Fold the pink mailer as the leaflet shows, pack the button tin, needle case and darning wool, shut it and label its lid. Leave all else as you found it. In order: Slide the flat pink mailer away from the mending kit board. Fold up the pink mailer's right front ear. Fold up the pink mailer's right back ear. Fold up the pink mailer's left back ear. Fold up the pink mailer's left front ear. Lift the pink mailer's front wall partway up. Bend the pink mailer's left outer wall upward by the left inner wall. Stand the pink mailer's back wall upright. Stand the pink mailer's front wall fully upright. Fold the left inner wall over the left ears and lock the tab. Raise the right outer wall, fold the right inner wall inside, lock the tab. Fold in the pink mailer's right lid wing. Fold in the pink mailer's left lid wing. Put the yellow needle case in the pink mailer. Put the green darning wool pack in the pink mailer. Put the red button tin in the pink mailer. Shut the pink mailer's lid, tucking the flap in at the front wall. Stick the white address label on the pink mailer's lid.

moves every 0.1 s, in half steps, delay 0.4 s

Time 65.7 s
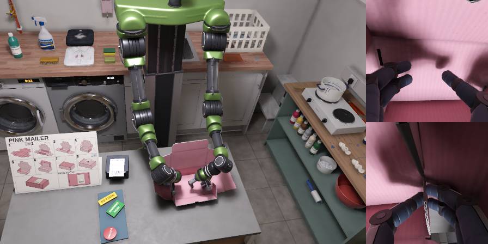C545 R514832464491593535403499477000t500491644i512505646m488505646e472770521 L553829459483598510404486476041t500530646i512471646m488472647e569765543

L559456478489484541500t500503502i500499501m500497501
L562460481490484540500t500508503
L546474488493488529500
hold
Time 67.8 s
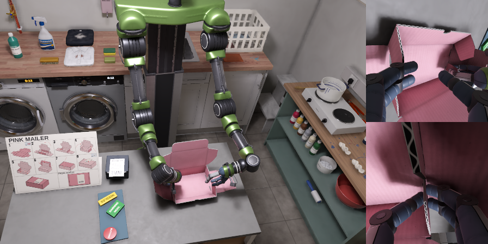C545 R514832464491593535403499477000t500491644i512505646m488505646e472769521 L566815458439579493425439474032t500526645i512479646m488475647e582765547

L487530537493500499500i500493501
L488530527494500500500i500492501
L492524517
Li500491502
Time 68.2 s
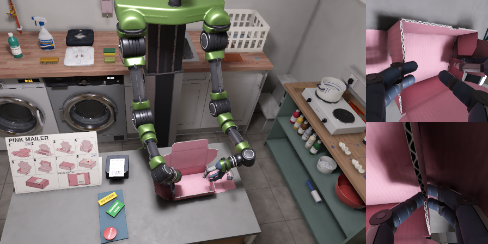C545 R514832464491593535403499477000t500491644i512505646m488505646e472769521 L564817466440579487424439479032t500526645i512478646m488475647e578772558

Li500490502
Li500489502m500495501
Lm500493501
Rt500523487i500480490m500477486 Li500488503m500492502
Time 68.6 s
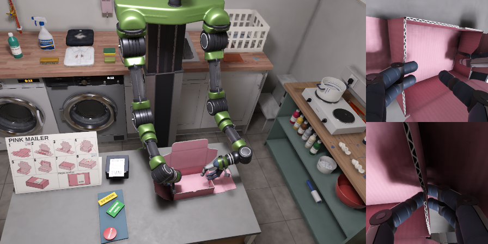C545 R514831464491593535403499477000t500491644i512505646m488505646e472769521 L563821470441579484423438481030t500526645i512478646m488478646e577774561

Li500487503m500491502
Rt500512494i500490495m500488494
Rt500501500i500499500m500500501 Li500487502m500490502
Rt500499500i500501500m500501500 Li500487502m500490502
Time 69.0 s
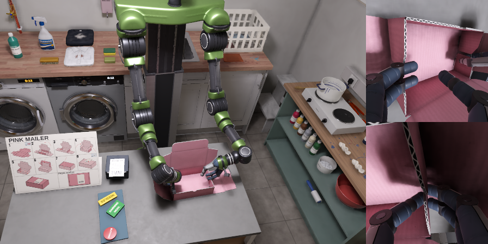C545 R514832464491593535403499477000t500491644i512505646m488505646e472769521 L562821470441579484423439481030t500526645i512478646m488480645e576774561

Rt500498500i500503500m500503500 Li500486502m500489502
Rt500497499i500504499m500503499
Rt500491500i500511500m500511500 Lm500489502
Rt500489501i500512500m500513500 Li500487502m500489503
Rt500493502i500510501m500510501 Li500487502
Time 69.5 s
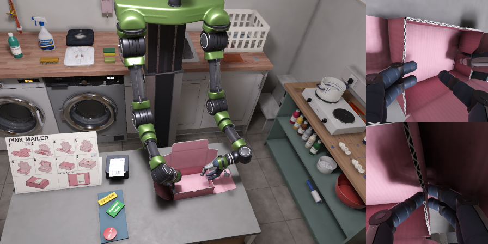C545 R514832464491593535403499477000t500489644i512507646m488507647e472769521 L563821470441579484423439481032t500526645i512477646m488478646e576774561

Rt500497501 Li500487502
Lm500489502
hold
hold
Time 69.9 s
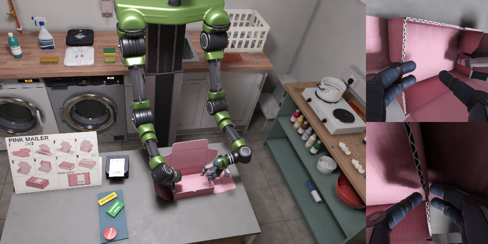C545 R514832464491593535403500477019t500480645i512516646m488517646e472769521 L563820470441579484423439481033t500526645i512475646m488476646e576774561

hold
hold
R499498501i500502501
hold
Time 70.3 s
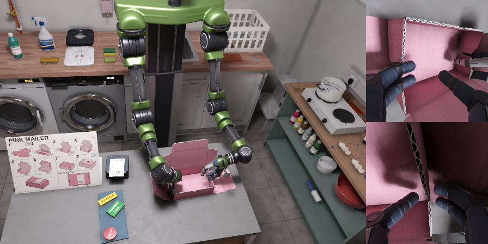C545 R514832464491593535403500477023t500479645i512519646m488520647e472769521 L563820470441579485423439481034t500526645i512475646m488476647e576774561

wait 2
Ri500501500 Lm500489501
R499494501
R500462500 Li500488503
R500428500499502499500
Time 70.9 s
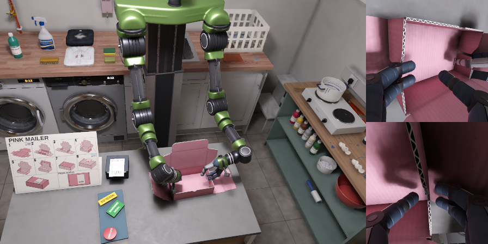C545 R514832464492593535403500477024t500479645i512520647m488520647e472769521 L563820470441579485423439481034t500526645i512475646m488476647e576774561

R497414500497504494500i500499500 Lm500489502
R493422499495508490500
R483434492491510483500 Lm500490502
R471440484488514475500
R458444477485516467500 Li500489501
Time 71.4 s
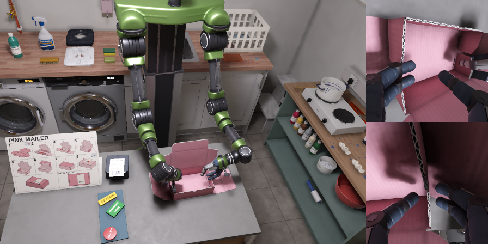C545 R514825464492594534403500477024t500479645i512521647m488520647e471770522 L563820470441579485423439481034t500526645i512475647m488474647e576774561

R449448472484516461500
R442452468484516458500 Lm500491501
R439458465484516458500
R437468468484514458500
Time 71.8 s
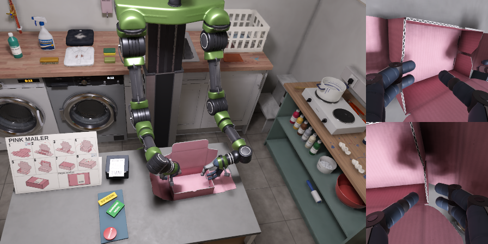C545 R511814462504596529402509483024t500479645i512520647m488520647e466773526 L563820470441579485423439481035t500526645i512475647m488474647e576774561

R438476473484514458500 Lm500492502
R440490477487512461500
R443500482489512462500
R443518488492512462500
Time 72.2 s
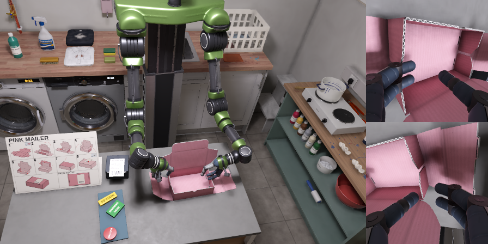C545 R502806457529594518406531490024t500479645i512520647m488520647e458776529 L563820470441579485423439481034t500526645i512475647m488474647e577774561

R439534492494514462500
R432554494497514459500 Li500489501
R429566494500512462500
R447554495502508472500 Lm500492501
